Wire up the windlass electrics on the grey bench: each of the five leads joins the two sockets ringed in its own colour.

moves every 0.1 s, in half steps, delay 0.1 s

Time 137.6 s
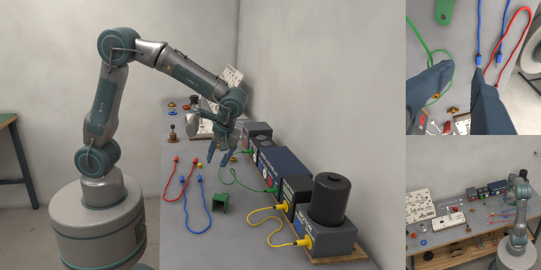C523 R506618471475593528405470512034e438517468

R466518516500472500500
R479512511500480500500
R488506506500490500500
hold
hold
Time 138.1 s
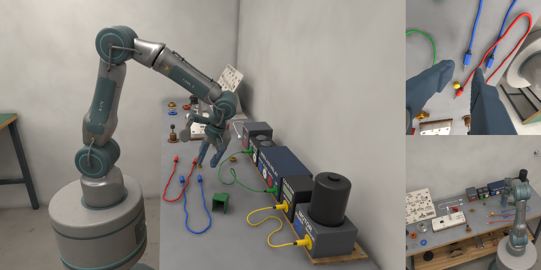C523 R499622475469593520405471489034e436517471

hold
hold
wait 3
R496512500500500500496
R492528500500500500490
R490544500
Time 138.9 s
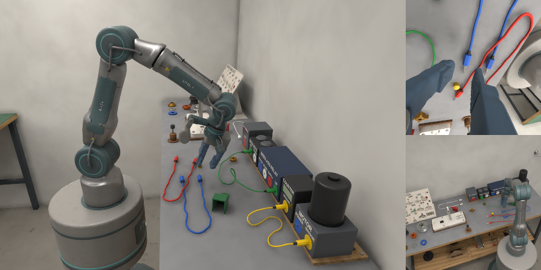C523 R498624475469593520405470489034e436517470

R486552500502500500500
R486554502
R488548502
R492536504
R494524502
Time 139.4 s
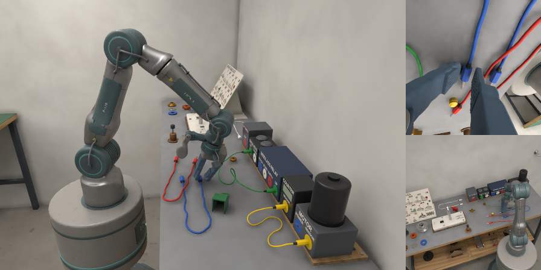C523 R496638475468592521405470489024e442519470

R498514502
R498508500
R498508500500498500477
hold
hold
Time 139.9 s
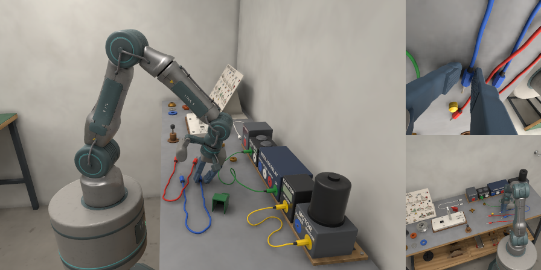C523 R496641476470593521405472488022e443519469

hold
hold
hold
hold
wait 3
R496486500
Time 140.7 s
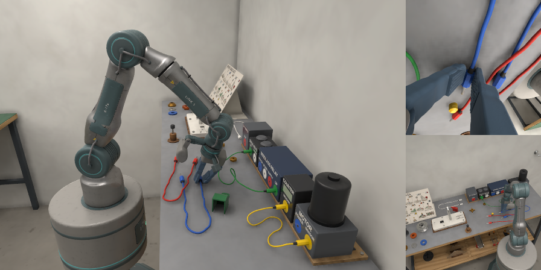C523 R496641476469593521405471488015e444519469

R496468500500502500500
R492442496500506500500
R486424489500510500500
R486422478500526500500
R492428464500542502500
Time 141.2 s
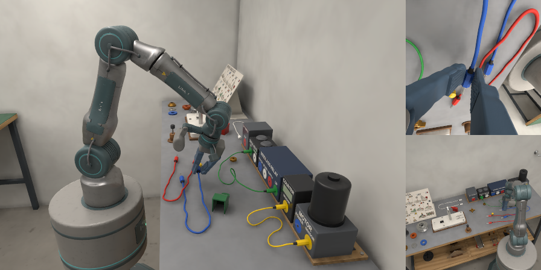C523 R494628474471593523404471495015e436517470

R509432455500552502500
R529436455500554500500
R540440456498552501500
R547442454498552501500
R552452447500554500500
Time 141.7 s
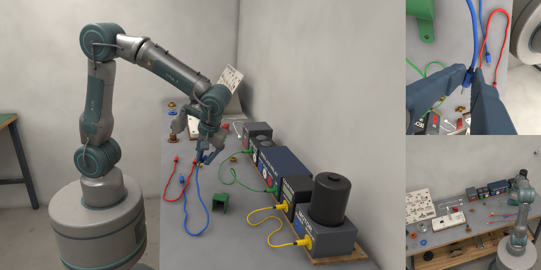C523 R500611462484593534413471540015e427514467

R557466437500554500500
R563484425500550500500
R567500414499548499500
R565518411498544499500
R564530413498540499500
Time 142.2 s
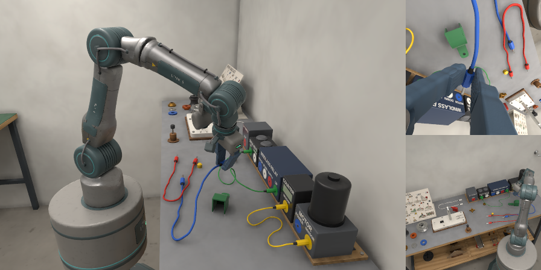C523 R518605442501593538442470576015e434517459

R562538414498536499500
R560544414499532497500
R558548416499530497500
R560548419496528499500
R560550426496528499500
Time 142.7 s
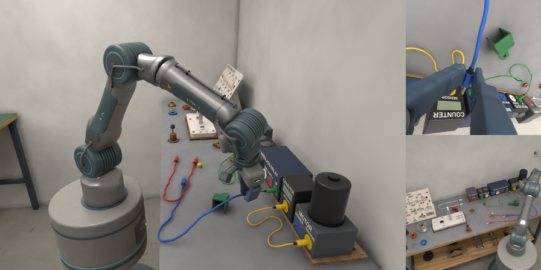C523 R535617418513592536469469590015e449526445

R560550434498524498500
R555548451498518498500
R546542470498512498500
R535532489498506498500
R524522500
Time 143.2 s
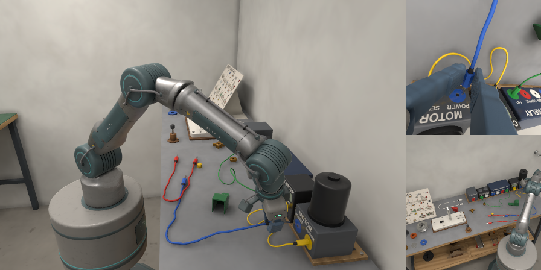C523 R549630403519593533486470594015e462539434

R512510503
R500502504498500500500
hold
hold
R500498502
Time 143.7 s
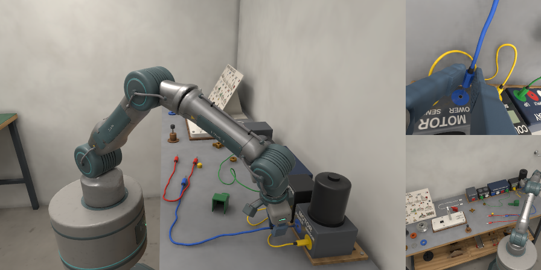C523 R552632404520593532486471595015e464541433

hold
R500498502
R504498502
R510498503500502498500
R516498503
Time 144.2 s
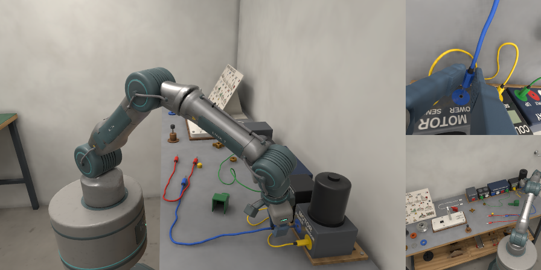C523 R553633404520593532486471595015e465542433

R516496503
R516496503
R518498503
R518498503
R516498503500500500500
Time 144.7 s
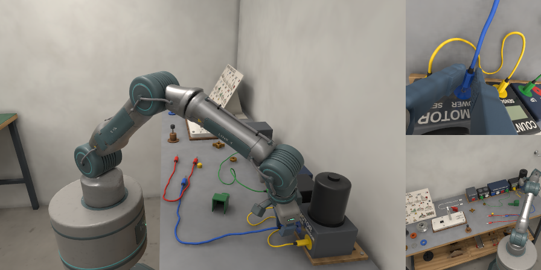C523 R558633404520593532486470595015e468544433

R520498503
R520498503
R524498504
R528498504
R526498504
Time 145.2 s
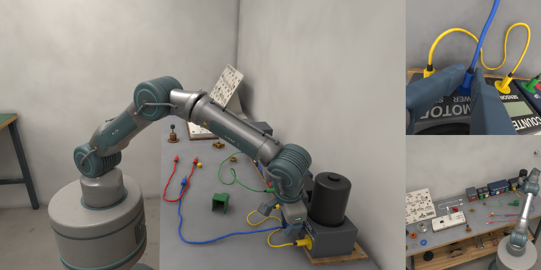C523 R561633405519593532486470594015e471547432

R522498503
hold
R518498503
R510498503
R504498502
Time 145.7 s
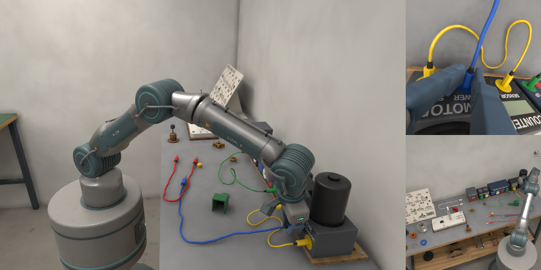C523 R562633405518593532486470594015e472549432

R498498502
R496498502
R496498502
hold
hold
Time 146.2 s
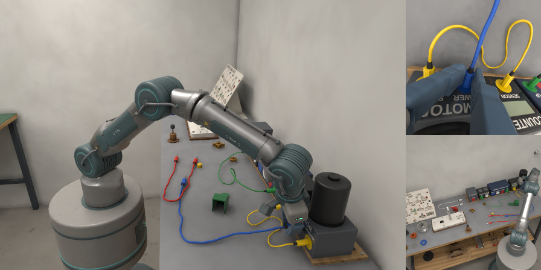C523 R562633405520593532486470595015e471547432

R496498502500500500513
hold
hold
hold
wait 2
R494488500
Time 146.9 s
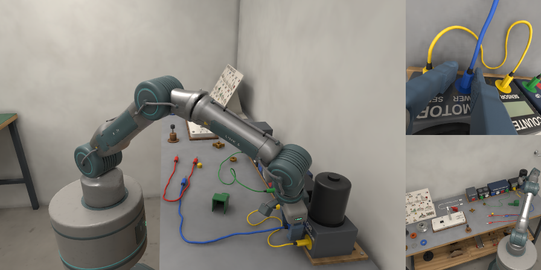C523 R562633405520593532486470594028e470547432

R488472499
R478450501
R468432502
R455430521500490500500
R442440556500476500500
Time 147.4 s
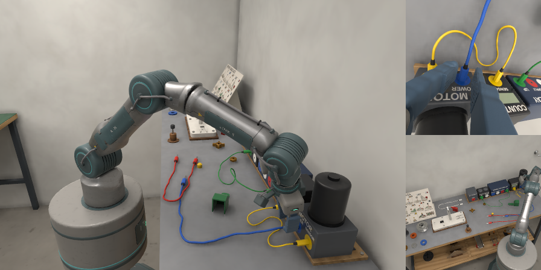C523 R557624404520593532486470595028e466542434

R436454587500466500506
R437468600500460500500
R438480605500456502500
R439488607499456502500
R436492606501456503500
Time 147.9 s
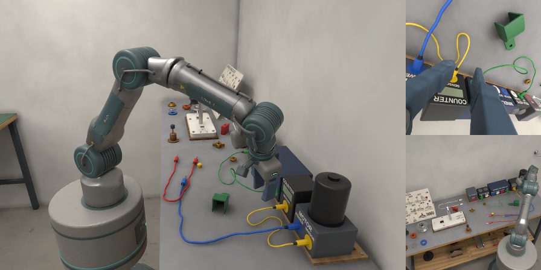C523 R541613426510593536458471586034e454528447

R436494607502456501500
R438498607502456501500
R439500606502456501500
R438504604502456501500
R438506605500456500500
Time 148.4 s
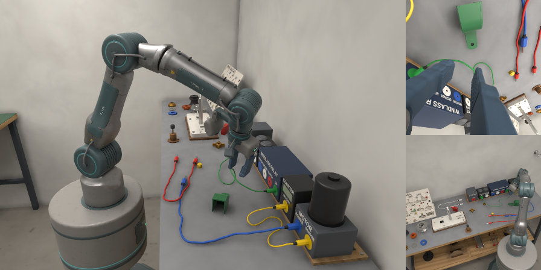C523 R525612454495593537427471562034e444520460

R437506606500456500500
R438508603501456502500
R439512601501456502500
R439516603501456502500
R440522601501458502500
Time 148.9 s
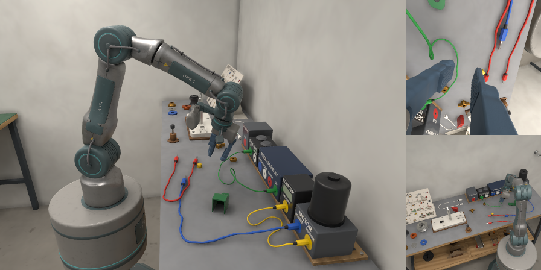C523 R508615482480593531408471528034e434516471

R443528596500460500500
R451530584502464500500
R459532568502470502500
R471532546502480502500
R485530526502490500500
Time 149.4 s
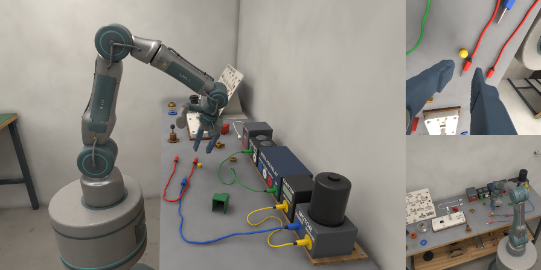C523 R494623506470593522405471494034e432515478

R492522510
hold
hold
hold
hold
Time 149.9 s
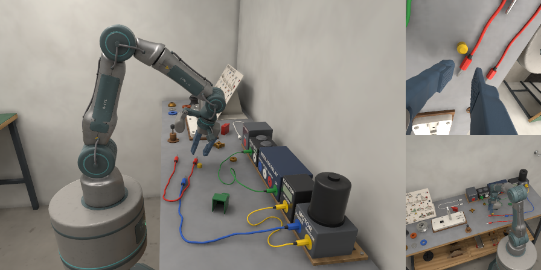C523 R492628509469593521405471490034e434516479

R494512502500498500500
R490526502500496500500
R486538502500496500500
R484544501
R488536501500498500500
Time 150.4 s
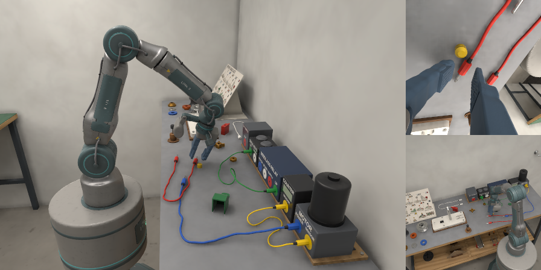C523 R490635510469593521405471488034e436517480

R494524502
R502518502
R508518500
R506516500500500500468
hold
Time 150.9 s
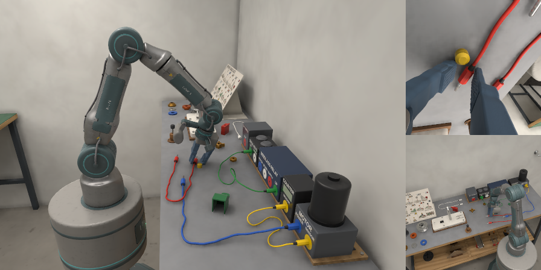C523 R490640510469593520405472487030e440518481

hold
hold
hold
hold
hold
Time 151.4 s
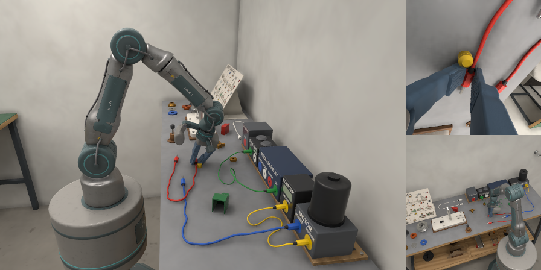C523 R491641510469593520405471487015e441519481

hold
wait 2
R496484498
R500466496500504500500
R517446487500518500500
R533436473500532500500
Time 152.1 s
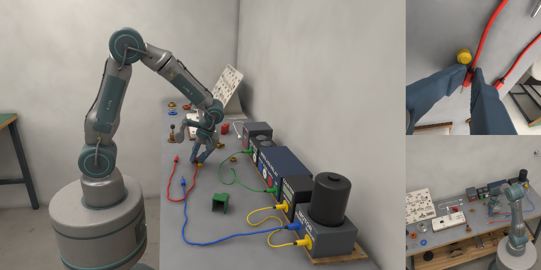C523 R491638510469593521405471488014e439518481

R550442460500544500500
R559456454500552500500
R563468451498556500500
R563474451498556501500
R564476451500556500500
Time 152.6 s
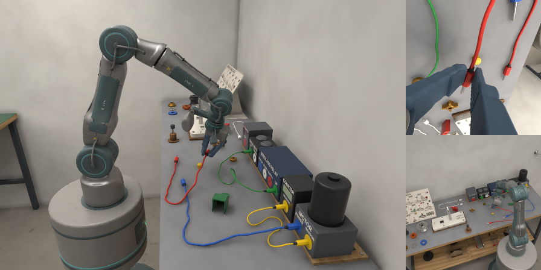C523 R505625500480593531409470528013e436517475

R563478448499558498500
R561478444499558498500
R557476438499556498500
R553478423499556499500
R546478409498556499500
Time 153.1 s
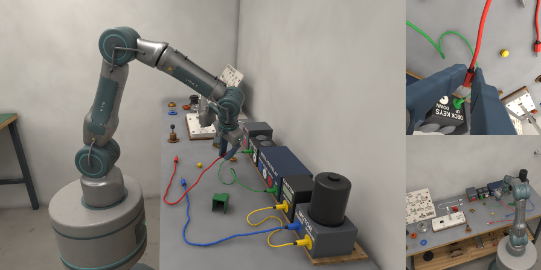C523 R522619485498593537437470571013e438517470

R535482395498550499500
R525492393498544499500
R533526425498536499500
R546556467498526499500
R551568498498516500500
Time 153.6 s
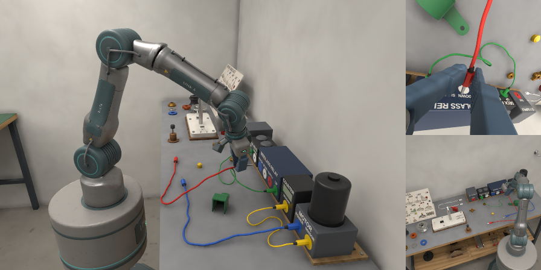C523 R533618459515593534474470592013e441519463

R545560511
R533542512
R523528509
R511512505500500500500
hold
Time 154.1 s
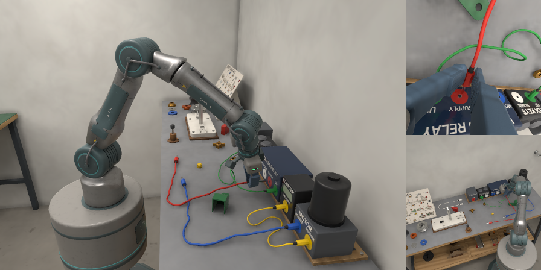C523 R544632460517593533481471594013e453525460

hold
R498498502
hold
R500498502
R504496502500504498500
R508496503500506498500
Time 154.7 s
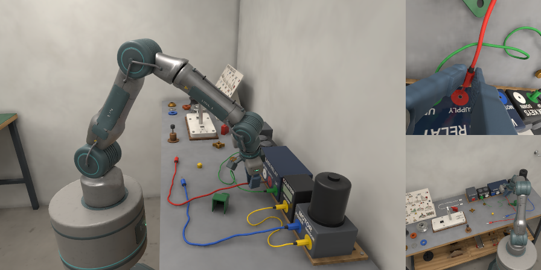C523 R545633460517593533481470594013e454525460

R511496505
R516498504
R516498504
R516498504
R516496504
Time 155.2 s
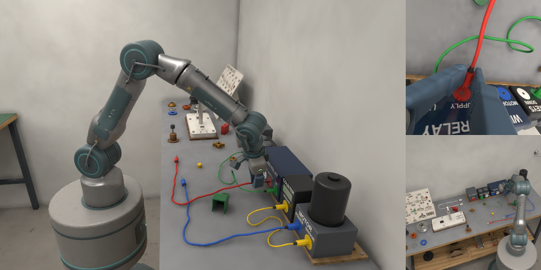C523 R549632461518593532484470594013e456526460

R516498504
R520498504
R520498504
R524498504
R528498505
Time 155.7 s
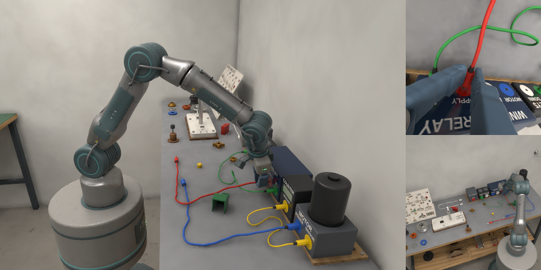C523 R552632461517593532484470594013e459528460

R532498505
R530500505
hold
hold
R512502503
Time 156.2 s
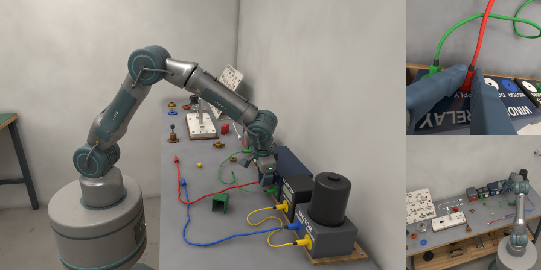C523 R555632461516593532484470594013e462530460

R504502502
R498502502
R492502501
hold
hold
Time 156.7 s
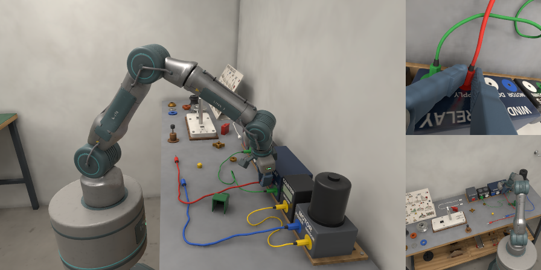C523 R555632461518593532484470594013e460529460

R496500502500500500515
R496496502
R488484501
R478466502
R466444501498498500500
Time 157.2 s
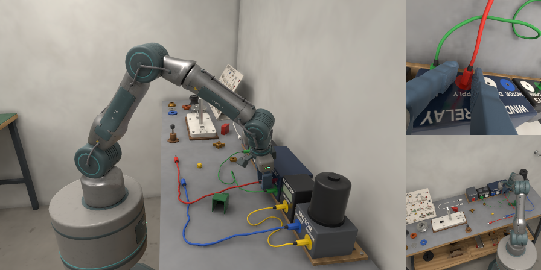C523 R554630461519593533484470594028e459528460

R453432504498494500500
R431446525500474500500
R414470550500454502506
R409488563500446502500
R408496565502444501500
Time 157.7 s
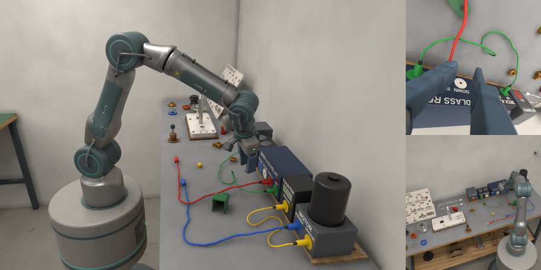C523 R537618468511593535462472588034e445520464

R409500565502442501500
R409502565501442503500
R411502563499442502500
R412502564500442500500
R411502563501442501500
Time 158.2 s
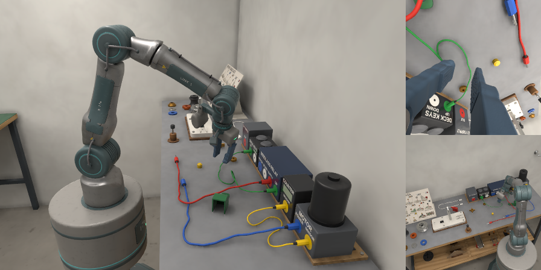C523 R513618485492593535422472556034e434516470

R411502562501442502500
R412502560501442502500
R413502560501444502500
R416502558501444502500
R418500555500446502500
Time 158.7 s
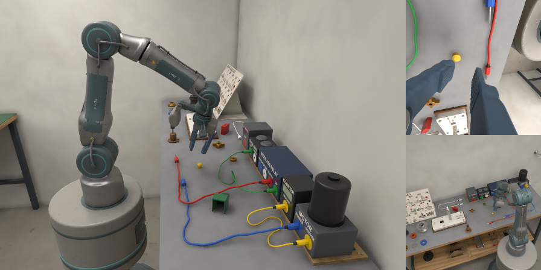C523 R489619502475593526404472509034e423513475

R429500548500454502500
R442500541502462502500
R458500529502472500500
R471500518500482500500
R484500507
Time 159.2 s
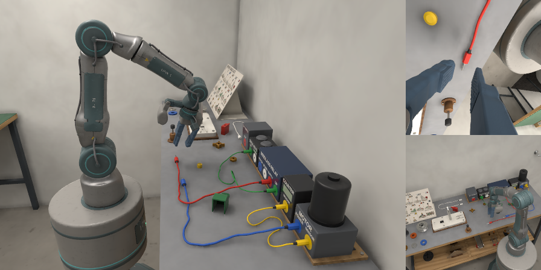C523 R473620513467593515408472474034e417513477

R495498503502498500500
hold
hold
R497510497500502500496
R497522497500506500490
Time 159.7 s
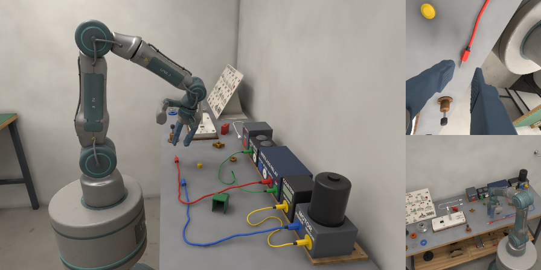C523 R472620513467593515408471472034e416512477

R495536497500510502500
R493546496500512502500
R492550497500512500500
R492548497500512500500
R492544499500508500500
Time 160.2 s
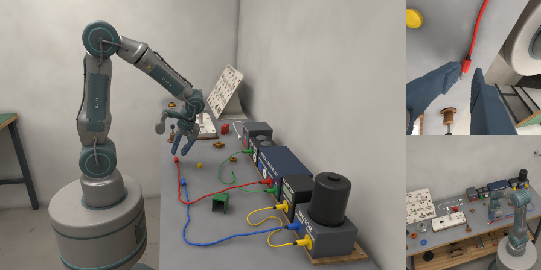C523 R471632513467593518406470481024e421513479

R494538501500504498500
R494526501500502498500
R494516499
R496512498
R502508500
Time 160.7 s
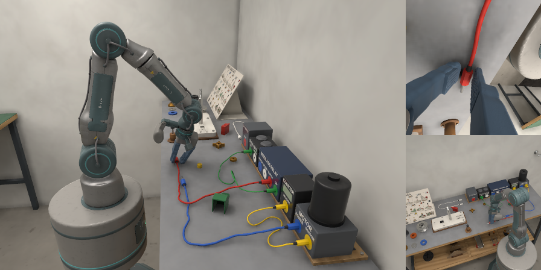C523 R470640513468593519406471484023e426514480

R500508500500500500477
hold
hold
hold
hold
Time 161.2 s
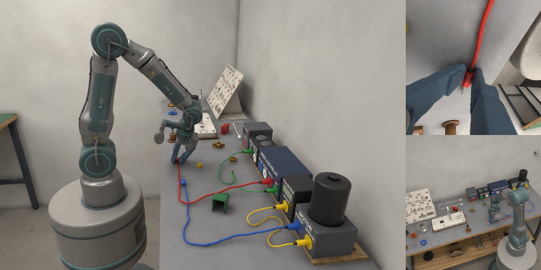C523 R470641513468593519406471484015e427514480

hold
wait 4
R496484498
R498462498500502502500
R503434492500506500500
R507412487500510500500
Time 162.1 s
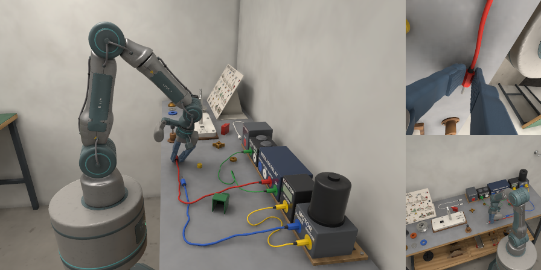C523 R470637513468593519406470485015e424514479

R514396477500518500500
R519388471500526500500
R524384466500530502500
R528384464500532502500
R538388466500532500500
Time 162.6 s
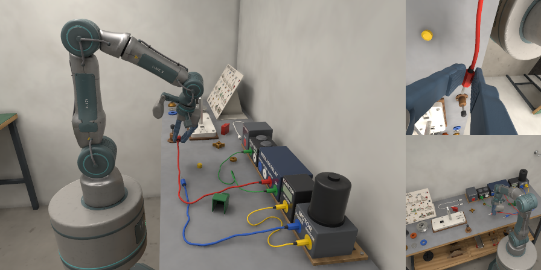C523 R475610506472593525404471503015e407512474

R545390466500532500500
R557394470500534502500
R567400473500534500500
R577406477500532500500
R582410483500532500500
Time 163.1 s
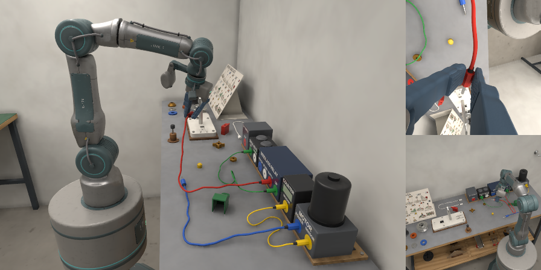C523 R489581498481593533410470532015e407512474

R593420492500536500500
R600438503500540500500
R596482525500546500500
R583528550500550497500
R558564567500546497500
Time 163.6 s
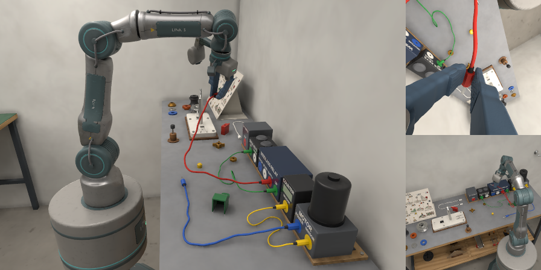C523 R514564498493593537427470562015e424514474

R532586571500538497500
R518598572501534498500
R511600570501530498500
R511600569501530498500
R510602569501530498500
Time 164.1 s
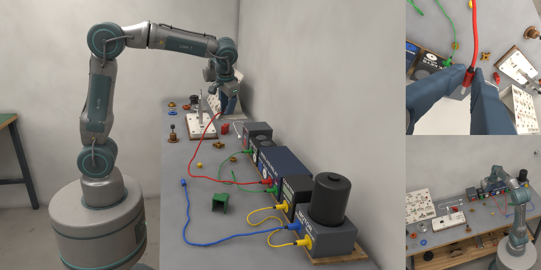C523 R523587516506593536453471583015e427514477

R510602566501528498500
R512600565501528498500
R515600563502526499500
R520598558502524498500
R524584547500520498500
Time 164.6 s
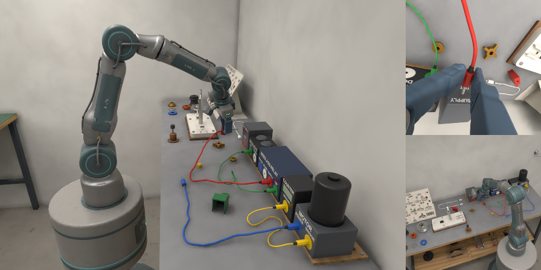C523 R527615534516593534476471593015e435517484

R526570534500514498500
R524548519
R519530508
R510514501
R502502498500502500500
